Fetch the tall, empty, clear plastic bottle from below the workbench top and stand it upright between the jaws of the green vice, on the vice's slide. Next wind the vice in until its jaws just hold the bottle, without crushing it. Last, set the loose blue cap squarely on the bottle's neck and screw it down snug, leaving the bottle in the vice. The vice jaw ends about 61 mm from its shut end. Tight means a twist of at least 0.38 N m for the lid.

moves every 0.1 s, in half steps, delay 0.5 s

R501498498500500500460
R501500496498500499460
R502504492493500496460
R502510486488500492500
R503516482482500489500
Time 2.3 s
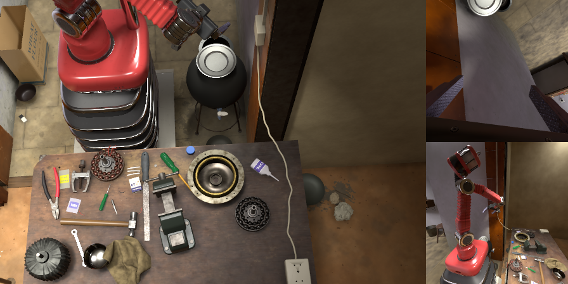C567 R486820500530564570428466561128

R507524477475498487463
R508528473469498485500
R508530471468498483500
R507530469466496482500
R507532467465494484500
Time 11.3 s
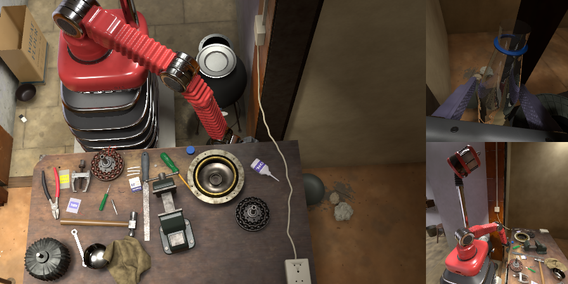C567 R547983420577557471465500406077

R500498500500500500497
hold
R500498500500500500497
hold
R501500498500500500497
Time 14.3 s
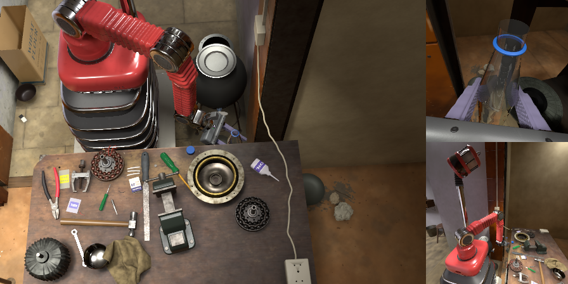C567 R511951434576557471464500407057

R487384501500506500500
R486384498500508500500
R486386492500508500500
R483386485501508498500
R481386478500510500500
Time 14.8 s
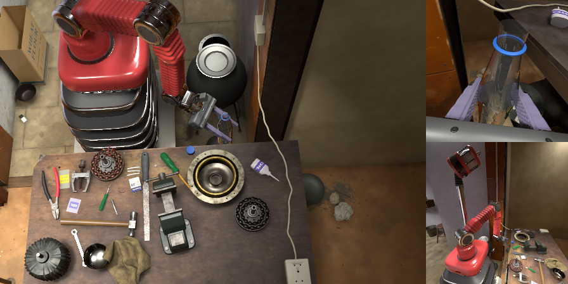C567 R503924438575558467460500408057

R479390471500510500500
R479390465500510500500
R475394457500510500500
R474394453500512500500
R472400446500514500500
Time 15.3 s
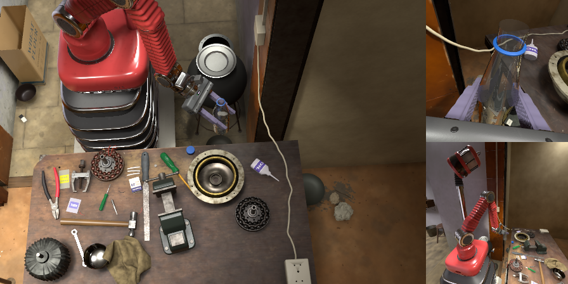C567 R499894436573557462454500411057

R470404437500514500500
R464412428500516500500
R460420420500518500500
R454432412500520500500
R450444405499520502500
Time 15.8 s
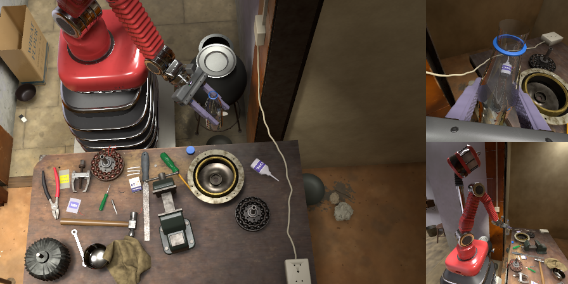C567 R493866426569557455445500416057

R446458397499522502500
R445470393500524500500
R442486390500524500500
R440496389498524499500
R440500389498524499500
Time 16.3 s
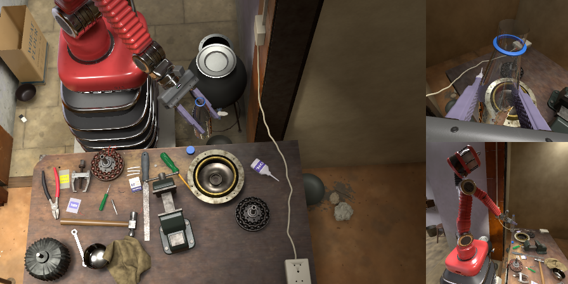C567 R482846407561558446433500425057

R440500389498524499500
R440502389500524500500
R441504394499524502500
R448510406499522502500
R459518426498518499500
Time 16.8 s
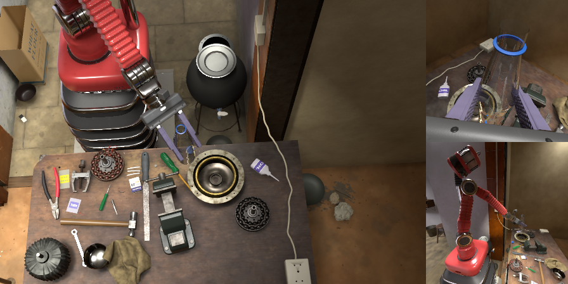C567 R468841381549558435420500440057

R474526453498512499500
R488530478
R496520491
hold
hold
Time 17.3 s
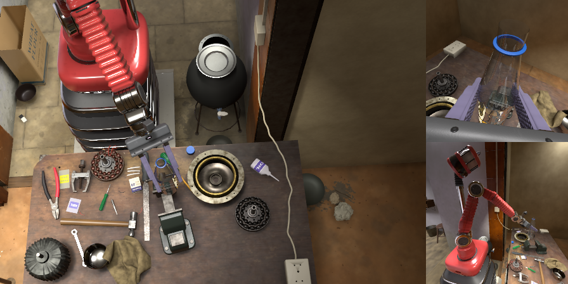C567 R454842355535558427410500457057

hold
R503510490
R503522482
R502538484
R503550490
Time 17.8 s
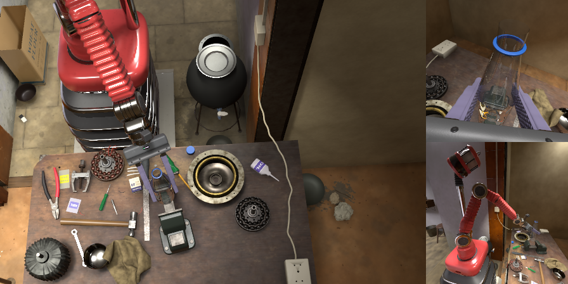C567 R451846351533557425408500460057

R501560496
R501562498
R501552498
R501538498
R501518498
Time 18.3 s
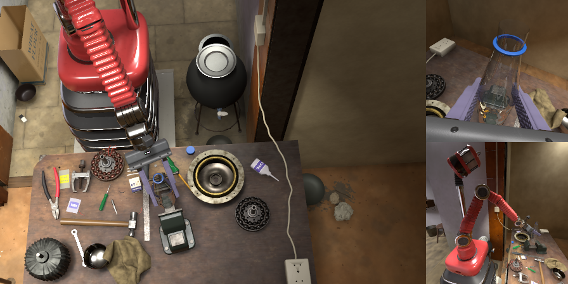C567 R452852349532557425408500460057

hold
R501498498
hold
R499500498
R499504498
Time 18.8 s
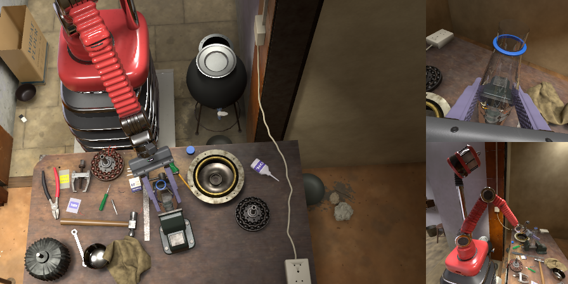C567 R452865349532557425408500460057

R501508498
R501510498
R501510498
R499510498
R501510498
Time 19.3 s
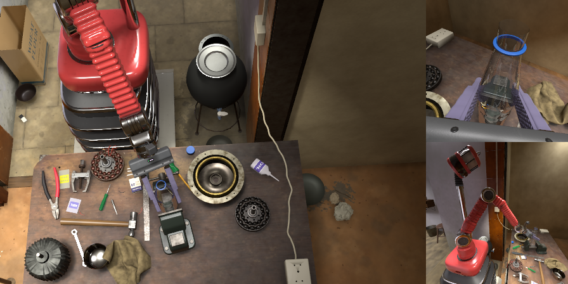C567 R452865349533557425408500460057

R501512498
R501500498
hold
hold
hold
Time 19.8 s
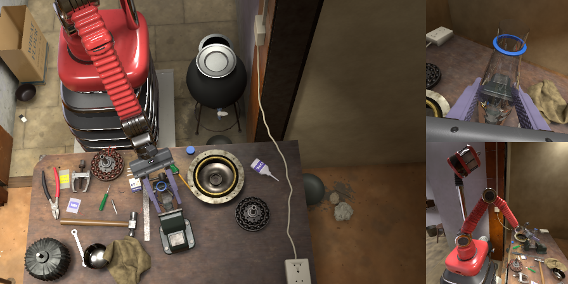C567 R452868349532557425408500460057

hold
hold
R500498500500500500522
hold
hold
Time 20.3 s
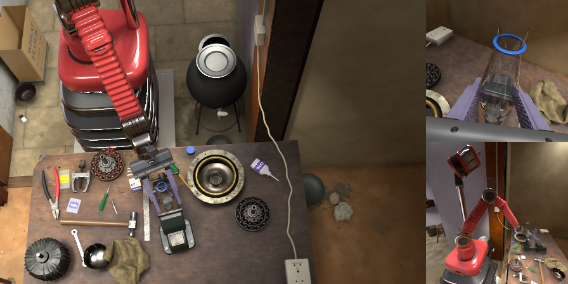C567 R452868349532557425408500460057

hold
hold
hold
hold
hold
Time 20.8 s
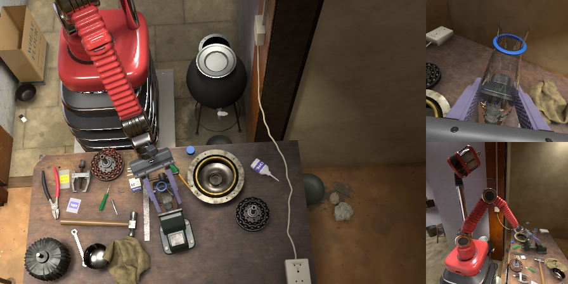C567 R452868349532557425408500460059

R495498509
R490496522
R481496538
R475496551500500500460
R468498568502500501460
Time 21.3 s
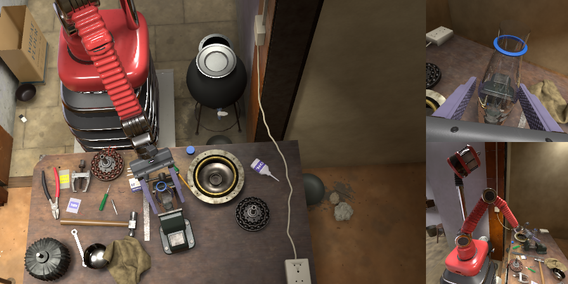C567 R452868349532557425408500460079

R466502578504502501460
R461514585508508502500
R460528589510512503460
R461542587512514503460
R462554576509514505460
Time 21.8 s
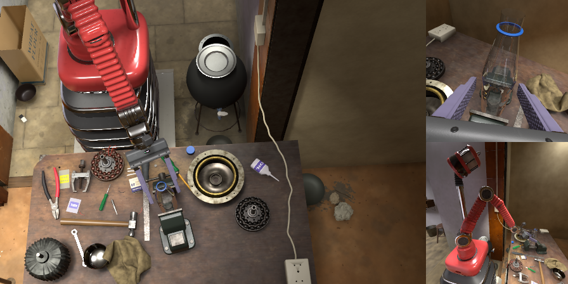C567 R448867359532557425408500460079

R467570551503510503460
R472582525500508500462
R479580509496506499500
R485568502494504498500
R492550498
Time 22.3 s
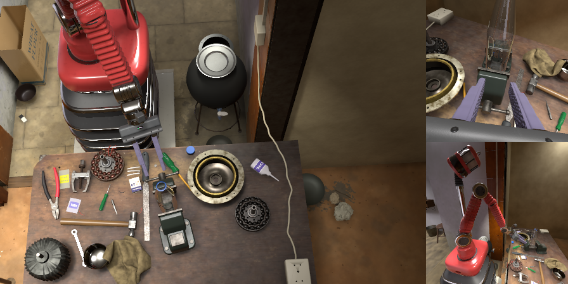C567 R438874381525563426405501468042

R495534496499502498500
R497516497
R498506499
hold
hold
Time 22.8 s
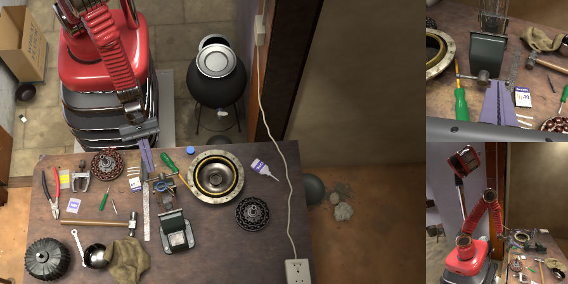C567 R432893387521561424403500474000

R496514486499500502500
R493526475
R492522469
R498504470
R494490477
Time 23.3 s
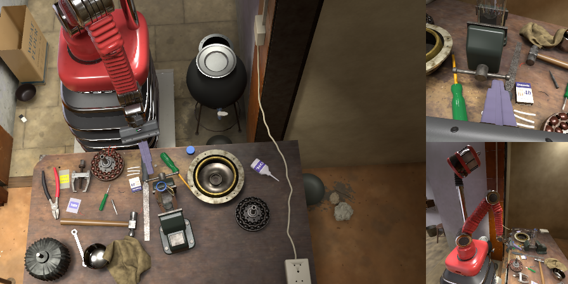C567 R431896387521561423403500474000

R492476483
R492466483
R498460485
R511452491
R528448497496500499500
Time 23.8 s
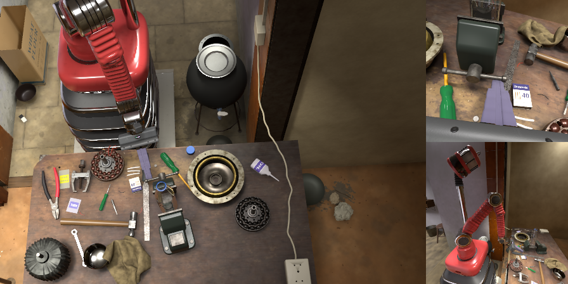C567 R430900382520561423403500475000

R547452503
R560464507
R568482509
R570500509
R560520507
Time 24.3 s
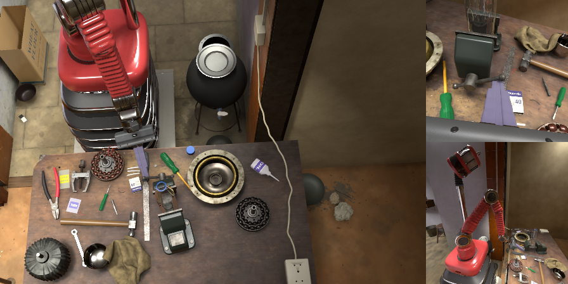C567 R429892381520562424403499475000

R548532505
R533534501
R519530499
R506518508
R496508520
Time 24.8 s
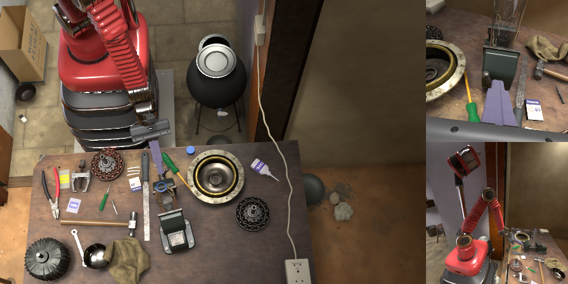C567 R443888384519561423403499475000

R475504528
R456504523
R436516505
R430528484
R441528467
